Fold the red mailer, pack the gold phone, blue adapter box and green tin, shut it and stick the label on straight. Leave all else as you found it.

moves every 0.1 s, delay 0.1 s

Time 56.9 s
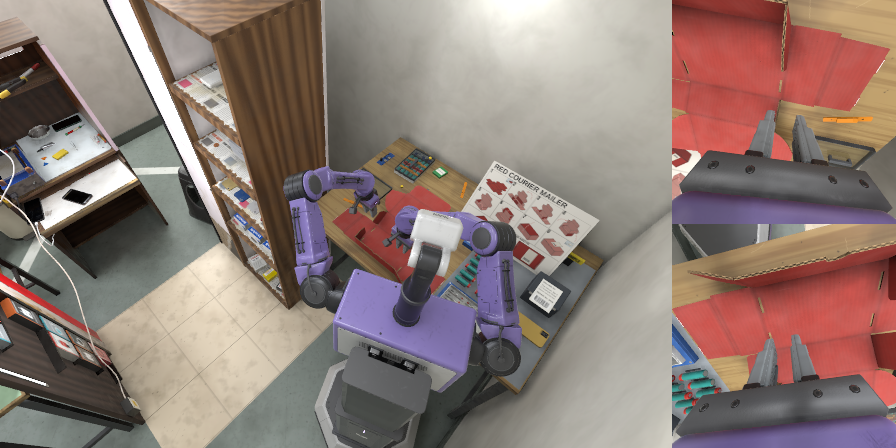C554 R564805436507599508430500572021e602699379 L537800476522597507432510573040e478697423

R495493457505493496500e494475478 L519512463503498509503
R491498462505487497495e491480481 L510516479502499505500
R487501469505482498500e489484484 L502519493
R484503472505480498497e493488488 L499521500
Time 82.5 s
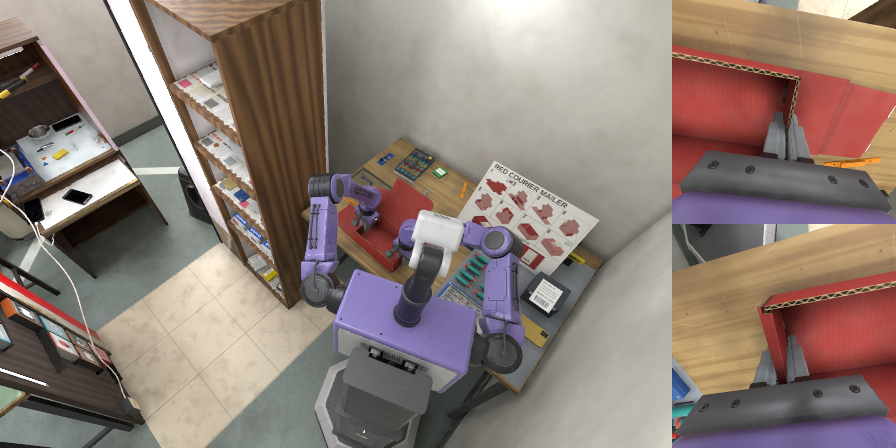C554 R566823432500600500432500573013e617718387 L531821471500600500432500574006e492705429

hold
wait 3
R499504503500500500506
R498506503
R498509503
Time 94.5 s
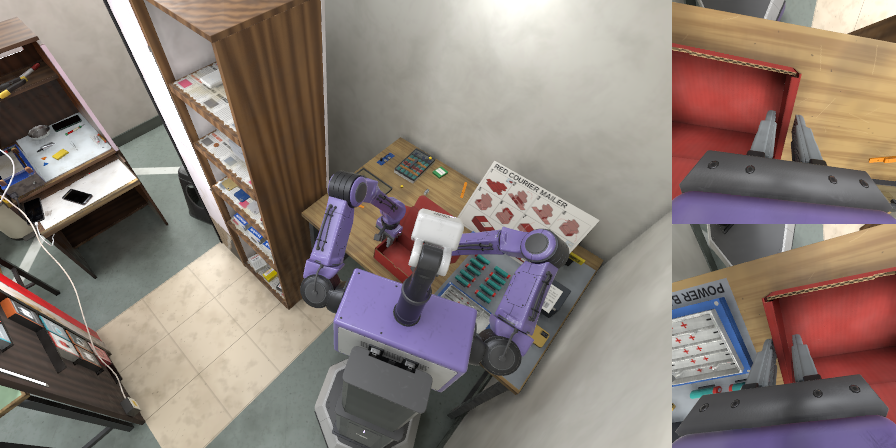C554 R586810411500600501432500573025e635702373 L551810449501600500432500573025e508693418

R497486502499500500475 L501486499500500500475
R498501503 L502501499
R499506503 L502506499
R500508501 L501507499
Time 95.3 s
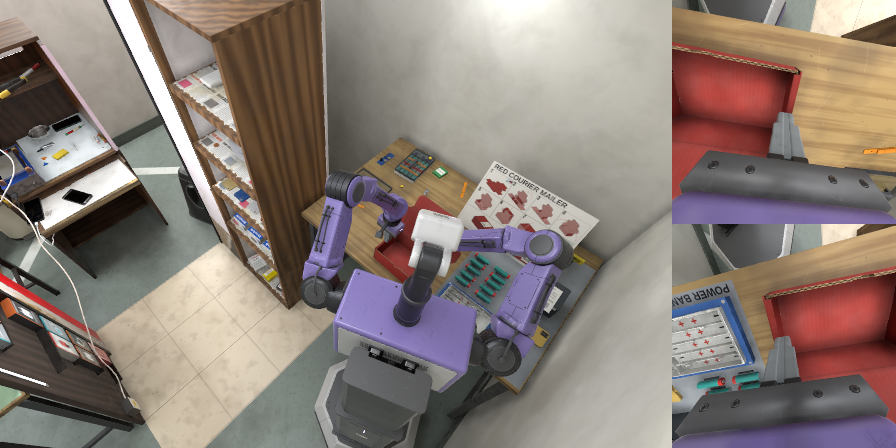C554 R585807412500600500432500573000e635699370 L552806448501600501432500573000e506689415

R500512499 L500513501
R500513499
R500511499 L499510501
R500501499 L499500502
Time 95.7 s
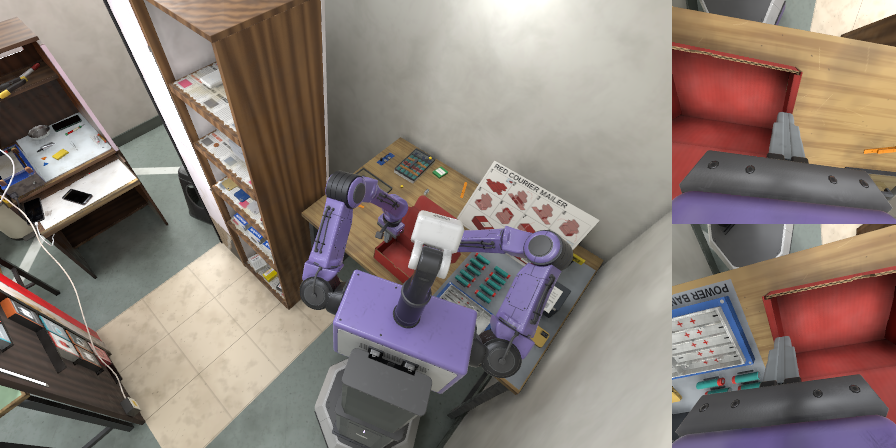C554 R585807412501600501432499573000e635699371 L552807448501600501432500573000e507689415

R501489498e506496492 L498488502
R501478498e508491487 L498477502
R501471497e508488485 L499470501500500500500
R500477497e505490489 L499477499
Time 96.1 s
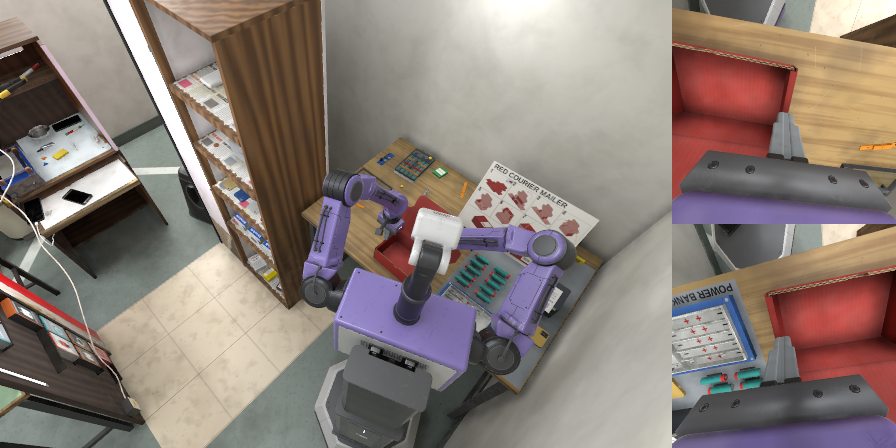C554 R586802412500600500432500574000e636697368 L551802449501600500432500573000e504688414

R500488498 L499488499
R501497501
hold
hold
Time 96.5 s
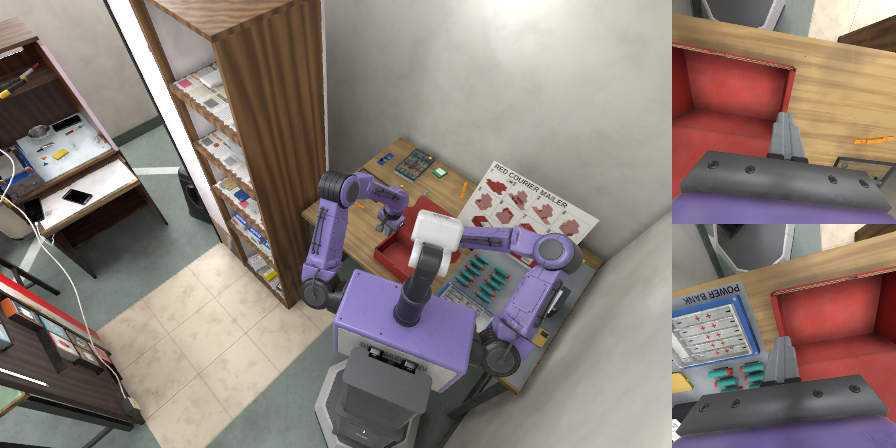C554 R586798411500600500432500573000e637695365 L551797449500600500432500573000e502685412

hold
hold
hold
hold
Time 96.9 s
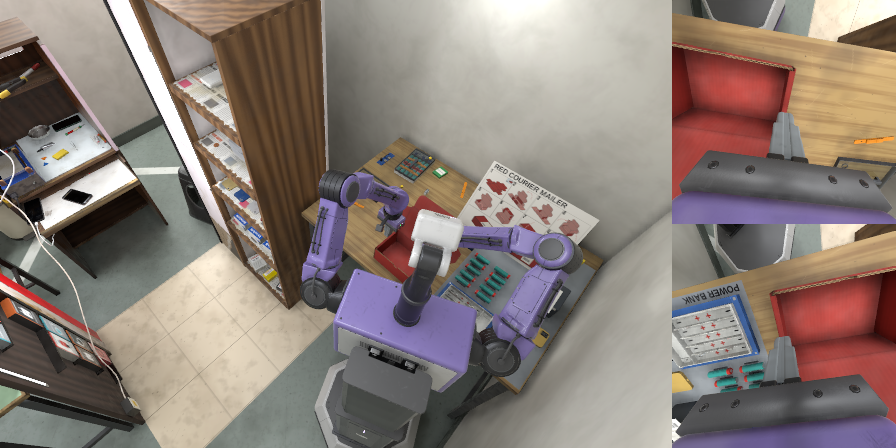C554 R586798411500600500432500573000e637695365 L551797449500600500432500573000e502685412

R499500499 L500500499
R499500498
hold
hold
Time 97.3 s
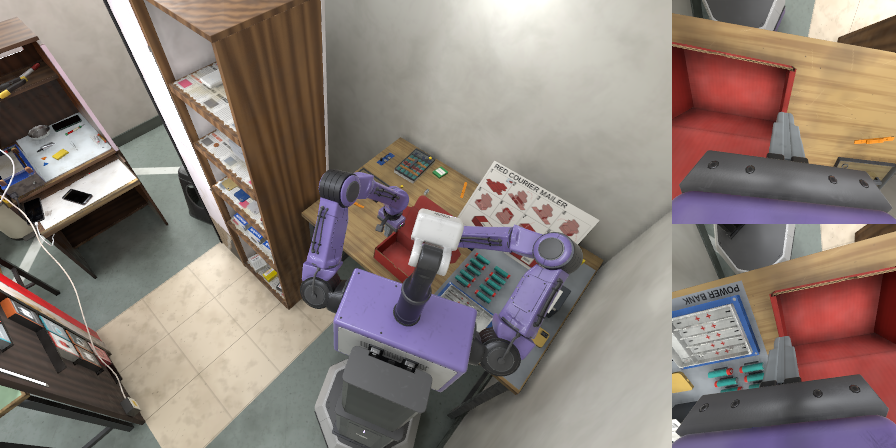C554 R585798411500600500432500573000e637695365 L551797449500600500432500573000e502685412

hold
L500500500
hold
R501501499
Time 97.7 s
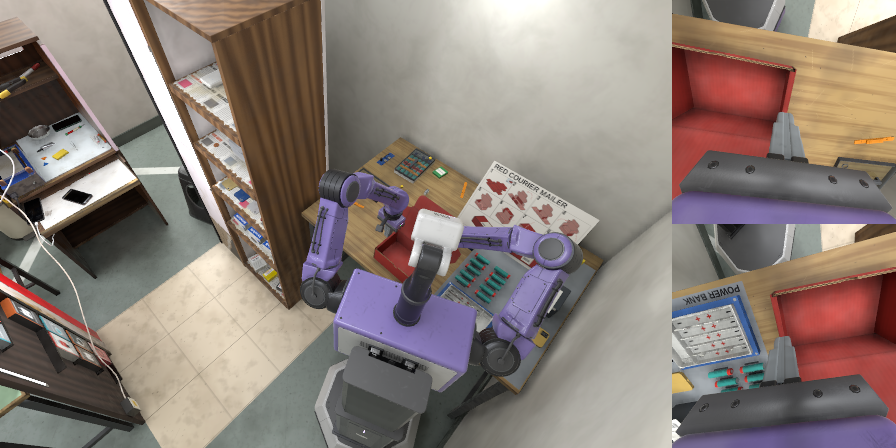C554 R585798411500600500432500573000e637695365 L551797449500600500432500573000e502685412

R502501497499497500500e499498499
R505502493498493499500e497495498
R508504490497488499500e494492497
R512505486495483498500e492489495
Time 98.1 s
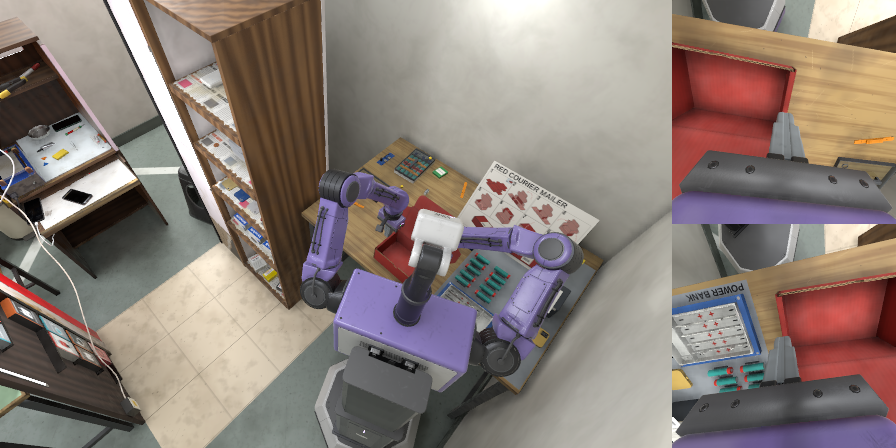C554 R587799409501600498427502568000e636693365 L551797449500600500432500573000e502685412

R515505483494480499500e490487494
R519505480493477499500e489485492
R522504478493475500500e487483490
R525503478492474500500e485482489
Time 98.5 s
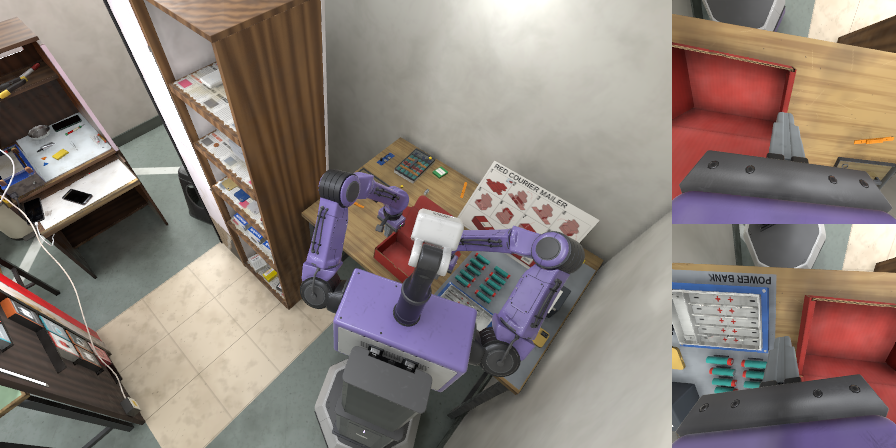C554 R592800403503600491413507549000e634690363 L551797449500600500432500573000e502685412

R526501478492473501500e484482488
R527500479493473502500e483482487
R528498481494474503500e483482486
R528497483496476504500e483483485
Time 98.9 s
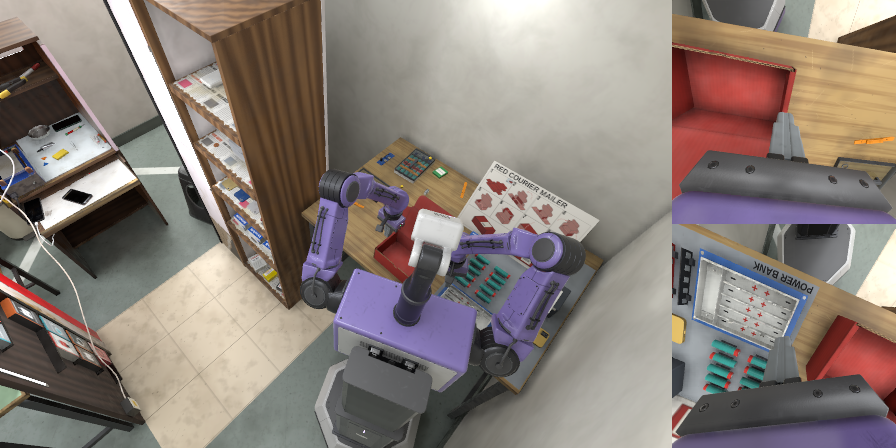C554 R602801395505599484402508517000e628683358 L551797449500600500432500573000e502685411

R527495485497478504500e483484485
R524494486498480504500e484486486
R522494489499482503500e485488487
R518495491500485503500e487490489
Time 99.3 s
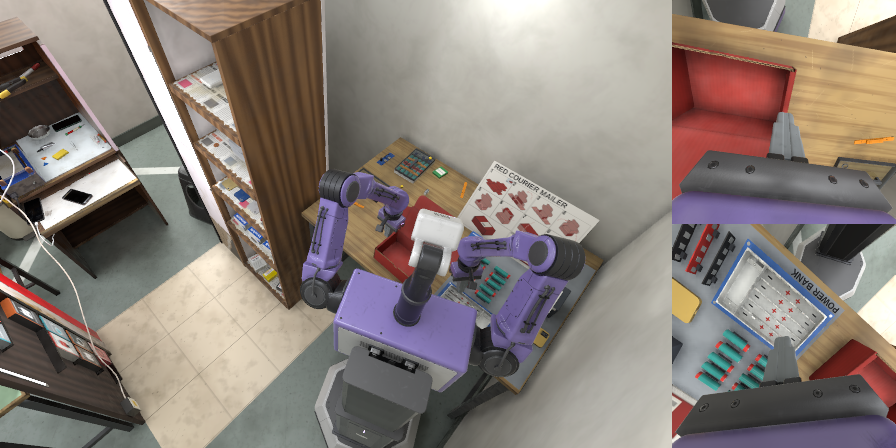C554 R611799390505598482401503490000e623677353 L551797449500600500432500573000e502685412

R515495494500488502500e489493491
R511496495500491501500e492494493
R507497497500494501500e495497496
hold
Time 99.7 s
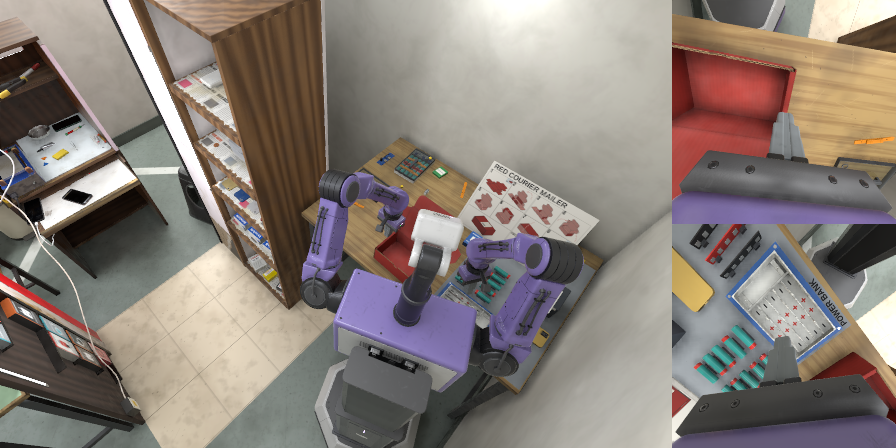C554 R617797387505598483403500475000e619674349 L551797449500600500432500573000e502685412

hold
hold
R521501491499494499517 L481500508503498498510
R541503482497488498533 L463500516506495496521e470493498
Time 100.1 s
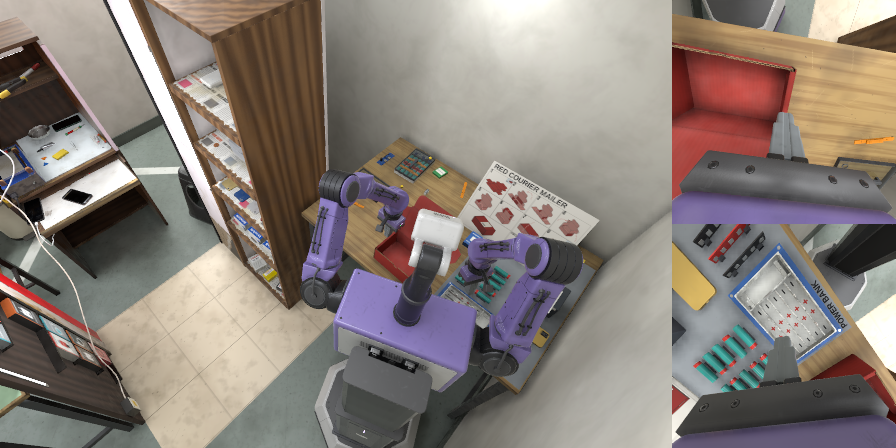C554 R617797387504598483404500473000e618674349 L551797449500600500432500573000e502685412

R555504474496484497500 L449500522507493494500e460492497
R557505473496483497517 L448500523508493493510
R557504473496482497500 L447500523508493493500
R558505474496482497517 L448500523508493494510
